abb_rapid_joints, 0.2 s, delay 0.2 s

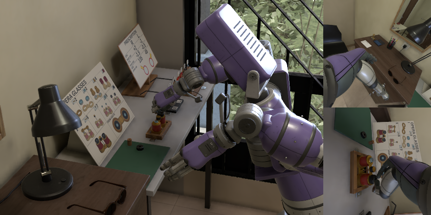R joints 108 95 -96 121 46 -38 2, 472 -427 75, 31 -46 -83, 82 57 0, 0, tips 18 35 106, 19 57 107, 7 44 74, -10 40 65. L joints 102 138 -36 133 123 -62 80, 296 363 382, 48 -57 -67, -62 -76 20, 96, tips 15 12 123, 21 -106 124, 4 -106 125, -13 -107 122. Torso joints 409. Base. Camera 162 1536 1169, 14 -87 -48, -99 -14 -2
T_ROB_R: MoveAbsJ [108.3,95.1,-95.9,121.0,46.1,-37.6,2.1], vmax, fine, tool0;
T_ROB_R: g_MoveTo 0.0;
T_ROB_R: Set_thumb [17.9,35.5,106.2];
T_ROB_R: Set_index [18.8,56.6,107.3];
T_ROB_R: Set_middle [6.5,43.9,74.0];
T_ROB_R: Set_ring [-9.6,40.4,65.5];
T_ROB_L: MoveAbsJ [101.8,137.8,-36.2,132.6,123.0,-62.0,80.1], vmax, fine, tool0;
T_ROB_L: g_MoveTo 96.0;
T_ROB_L: Set_thumb [15.0,12.0,123.1];
T_ROB_L: Set_index [21.1,-105.6,124.2];
T_ROB_L: Set_middle [4.0,-106.2,125.3];
T_ROB_L: Set_ring [-12.6,-106.9,121.5];
Set_torso [408.8];
Set_base [0.0,0.0,0.0];

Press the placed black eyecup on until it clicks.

T_ROB_R: MoveAbsJ [107.9,95.0,-96.5,121.2,44.0,-37.0,3.8], vmax, fine, tool0;
T_ROB_R: Set_thumb [17.5,36.6,105.7];
T_ROB_R: Set_index [18.3,57.8,108.1];
T_ROB_R: Set_middle [5.5,43.8,74.2];
T_ROB_R: Set_ring [-9.6,40.4,66.6];
